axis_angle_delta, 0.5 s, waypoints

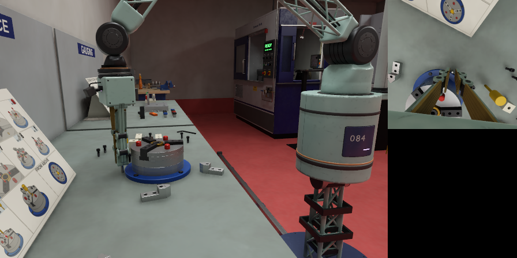R 192 -860 52, 0 0 -100, -94 -34 0, 18. Camera 977 -755 307, -96 15 -22, 15 99 -1

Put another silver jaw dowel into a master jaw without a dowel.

position: 0.0 0.0 -1.6; rotation: 0.67 0.20 0.72 0.1; gripper: 0.0
